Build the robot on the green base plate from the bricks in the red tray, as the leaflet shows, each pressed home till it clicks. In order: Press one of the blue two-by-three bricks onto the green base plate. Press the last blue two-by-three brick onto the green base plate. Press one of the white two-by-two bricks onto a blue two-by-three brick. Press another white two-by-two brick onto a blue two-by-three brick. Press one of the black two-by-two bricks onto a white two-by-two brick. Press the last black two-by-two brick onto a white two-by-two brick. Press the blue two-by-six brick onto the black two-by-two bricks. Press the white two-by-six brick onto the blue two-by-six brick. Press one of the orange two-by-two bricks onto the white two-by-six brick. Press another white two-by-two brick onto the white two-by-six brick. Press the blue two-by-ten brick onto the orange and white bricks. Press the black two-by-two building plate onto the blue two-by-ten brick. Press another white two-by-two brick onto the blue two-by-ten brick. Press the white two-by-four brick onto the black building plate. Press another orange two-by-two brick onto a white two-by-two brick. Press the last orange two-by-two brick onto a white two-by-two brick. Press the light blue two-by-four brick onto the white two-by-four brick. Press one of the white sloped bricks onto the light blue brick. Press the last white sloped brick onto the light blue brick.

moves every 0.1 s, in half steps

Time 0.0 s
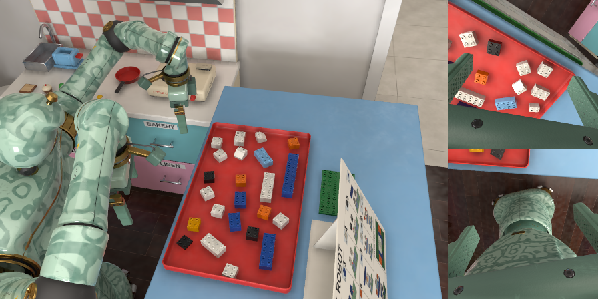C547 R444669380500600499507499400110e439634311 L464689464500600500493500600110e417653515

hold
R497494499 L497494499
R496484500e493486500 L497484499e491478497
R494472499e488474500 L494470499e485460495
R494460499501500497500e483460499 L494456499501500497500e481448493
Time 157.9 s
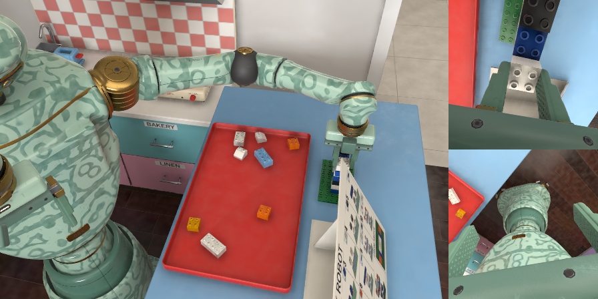C547 R428625327500600500426499433110e362588304 L569702428501600501597499476030e507649465

L501514502
L501522502
L501522502
hold
L501510502
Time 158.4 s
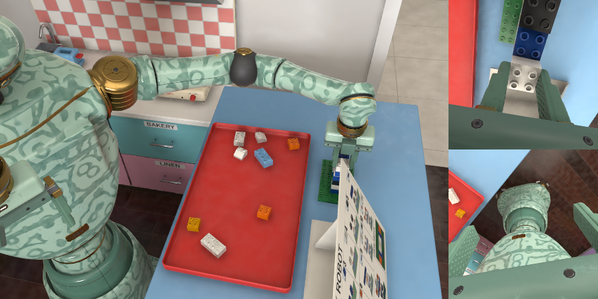C547 R427625327500600500426500433110e362588304 L569703428501600501597499476030e508649465

L501502502
hold
hold
hold
L501500502500500500514
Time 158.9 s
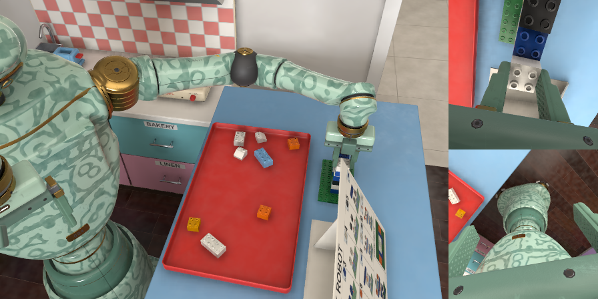C547 R428625327500600500426499433110e362588304 L570703428501600501597500476030e508649465

hold
L500500500
hold
L496486500
L494464502500502500500
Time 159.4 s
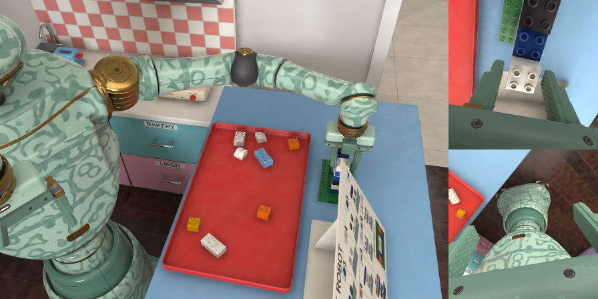C547 R428625327500600500426499433110e362588304 L570703428501600501597500476044e507649465

L486450504500510500500
L469448508500524500500
L450462511500536500500
L435484513500540500500
L430504517500540500500
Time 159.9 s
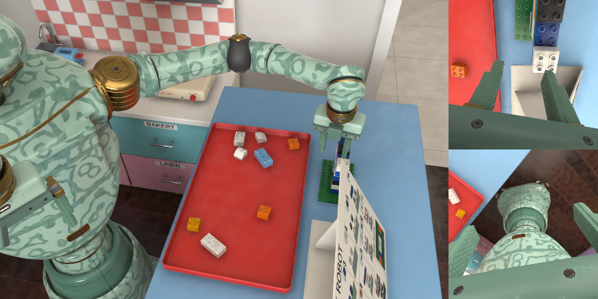C547 R428625327500600500426499433110e362588304 L562693430501600501591499458044e504644475

L428514518501540502500
L427520516499542503500
L428522513499542503500
L429524508498540501500
L428526499500540500500
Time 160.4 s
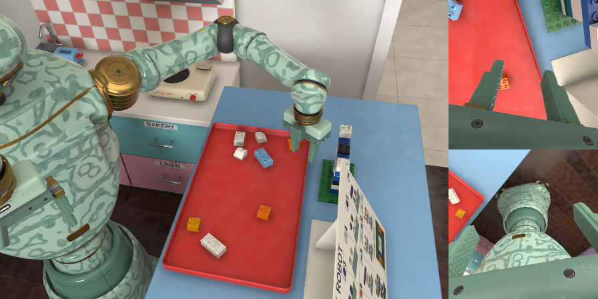C547 R428625327500600500426499433110e362588304 L544697434501600501570500429044e496639489

L432526487500540500500
L435526477499540503500
L439524468499540503500
L443524460500540500500
L445524455500540500500
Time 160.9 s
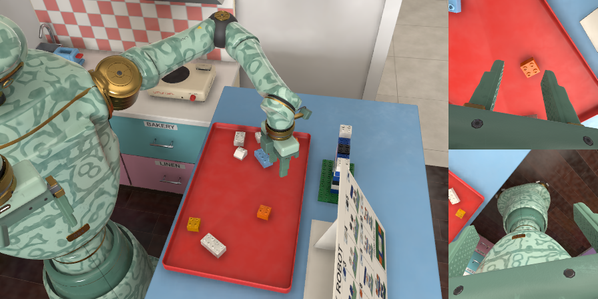C547 R428625328500600500426499433110e362588304 L526704427501600500537500407044e494638491

L445524455498540501500
L446522457498540501500
L447522455500540500500
L447522455500538500500
L445522455500540500500
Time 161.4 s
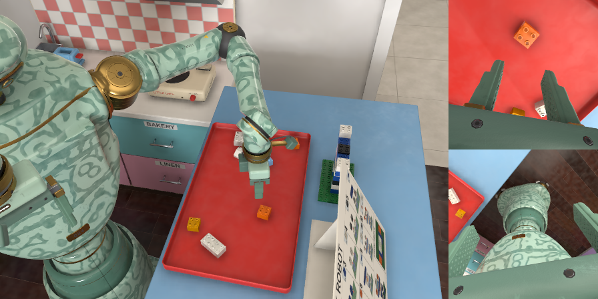C547 R428625328500600500426499433110e362588304 L512711415501600500501500400044e498643485

L446522457500540500500e520522465
L445522455500540500500
L447522455498540501500
L446524457498538501500
L446522457500538500500
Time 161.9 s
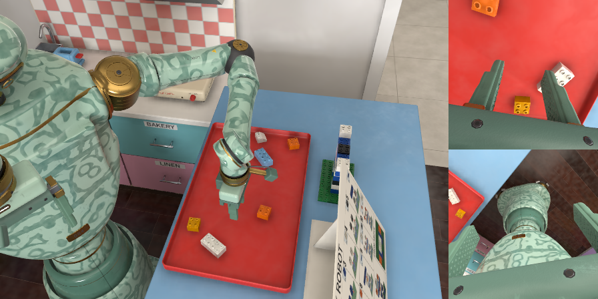C547 R428625327500600500426499433110e362588304 L499717404500600500466500406044e504650475

L446522454500540500500
L447526455500540500500
L450532459500540500500
L458534468500534500500
L470538476498524501500
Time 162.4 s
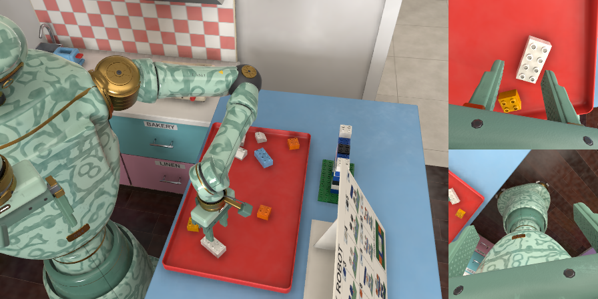C547 R428625327500600500426499433110e362588304 L486725393501600500436501423044e507659460

L485532488498514501500
L495516496
hold
hold
L497512502
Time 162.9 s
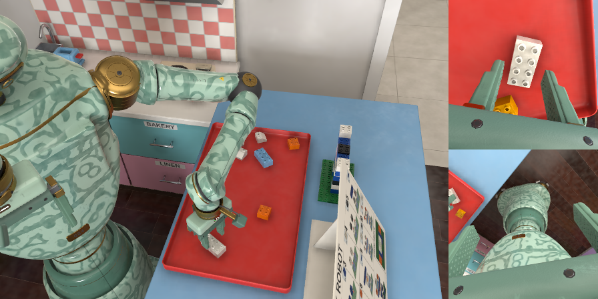C547 R428625327500600500426499433110e362588304 L484729391500600500431500427044e507662458

L497526502502500499500
L497532502
L500532500
L500526500
L498516501
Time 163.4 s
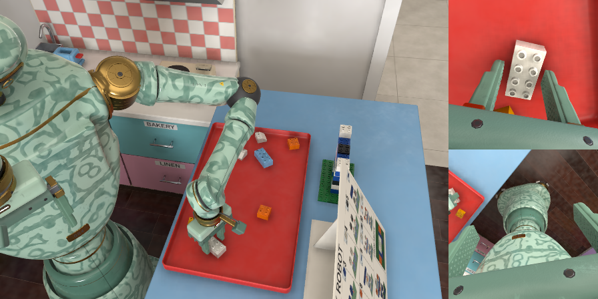C547 R428625327500600500426499433110e362589304 L484737391500600501431501428044e506665457

L498506501
hold
L500500500
L500500500500500500460
L500500500500500500460
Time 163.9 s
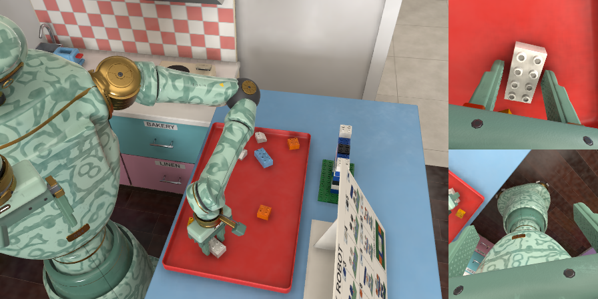C547 R428625327500600500426499433110e362588304 L484738391501600501431501428044e506666457

L498498501500500500460
L498498501500500500490
L500494500500500500490
L501478502500500500490
L502454503500502500500
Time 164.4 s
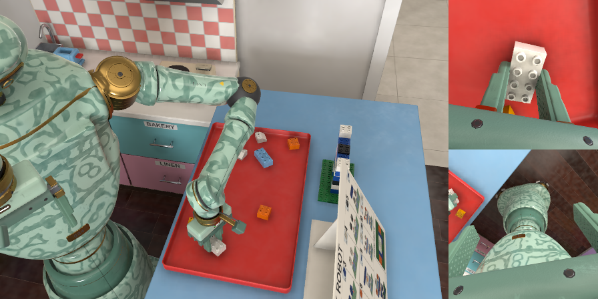C547 R428626327500600500426499433110e362589304 L484735392501600501431501428030e506665457

L513430509500508500500
L528418518500516500500
L554424532500526500500
L573438543501530502500
L587448551503530501500
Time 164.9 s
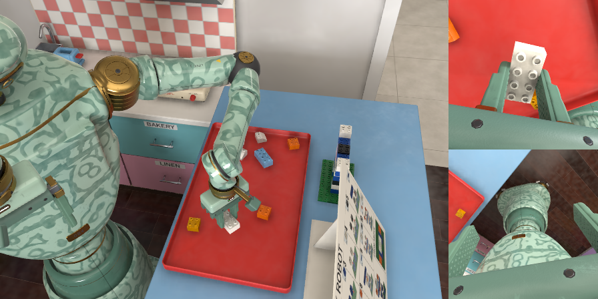C547 R428625327500600500426499433110e362589304 L496716399500600500419500442030e506653467

L591454553502530499500
L591458553500532500500
L590458554500532500500
L592458555501532497500
L594458553501532497500
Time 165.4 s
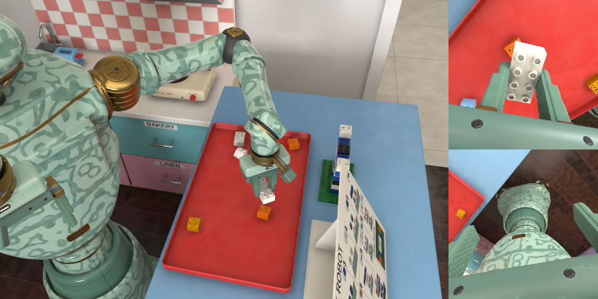C547 R428625327500600500426499433110e362589304 L520705413500600500406500467030e501644480

L591458553502530499500
L591458553502530499500
L592458555502532499500
L592458555502532499500
L594460553502532499500
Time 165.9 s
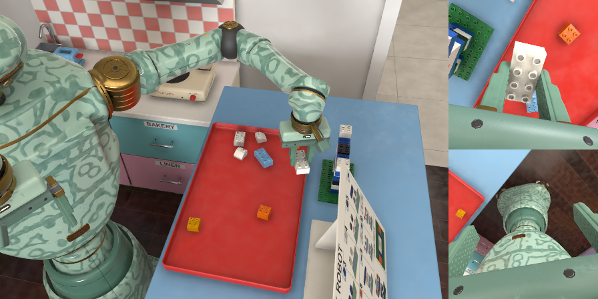C547 R428625327500600500426499433110e362589304 L544695427499600501400499494030e500641483

L595466555501532497500
L597478554501532497500
L598488556501532497500
L590504551502528499500
L580516546503522498500
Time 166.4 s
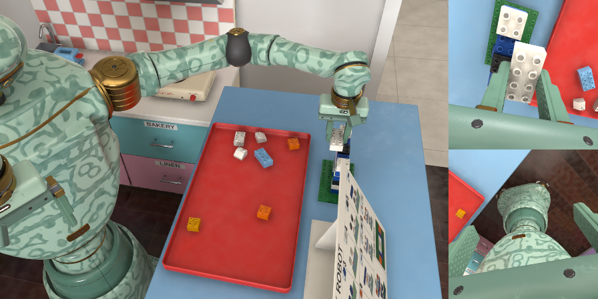C547 R428625328500600500426499433110e362589304 L565691440499600500402499518030e504642475

L555530529503514498500
L529534515
L510524505
L504510502
hold
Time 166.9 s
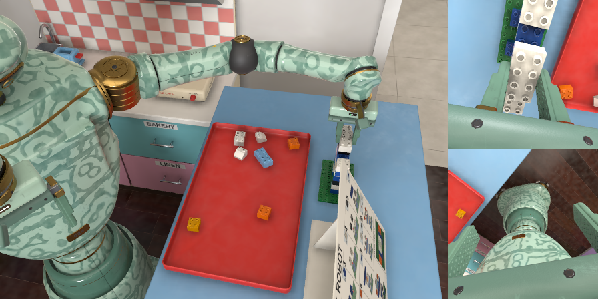C547 R428625327500600500426499433110e362588304 L573697444500600501403500524030e506644470

hold
hold
hold
L499498498
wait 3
L497510499497500499500
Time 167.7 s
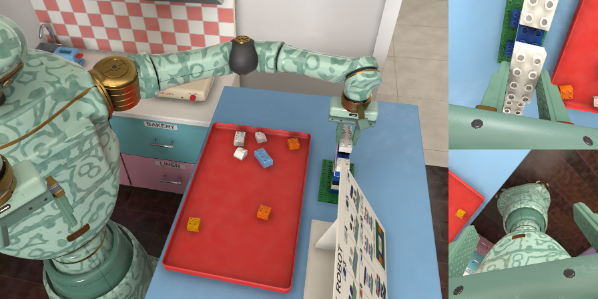C547 R428625327500600500426499433110e362588304 L573697444500600501403500524030e506644469

L498520501
L498520504
L499512503
L499504498
L500502496
